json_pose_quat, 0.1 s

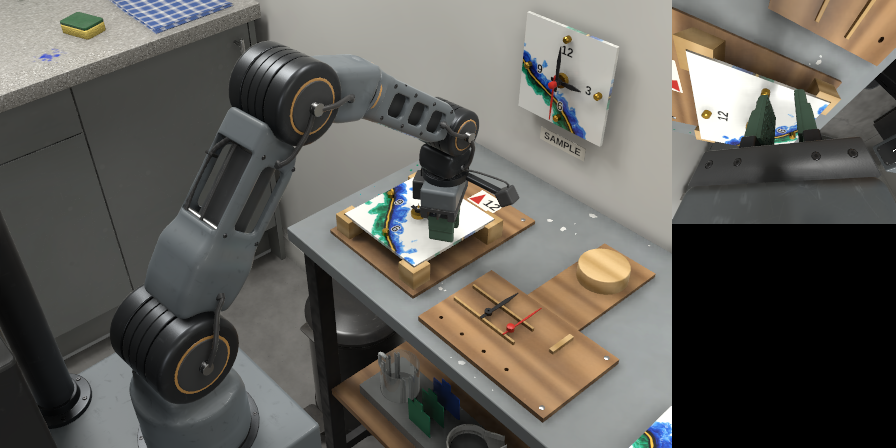R 552 35 937, 1 0 -100, -86 -50 -1, 26. Camera -171 -634 1747, 47 62 -63, 76 -64 -6
{"arm": {"position": [0.552, 0.035, 0.937], "rotation": [0.004, -0.867, 0.498, -0.004], "gripper": 0.026}}

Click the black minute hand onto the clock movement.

{"arm": {"position": [0.533, -0.029, 0.922], "rotation": [-0.001, -0.964, 0.265, -0.005]}}
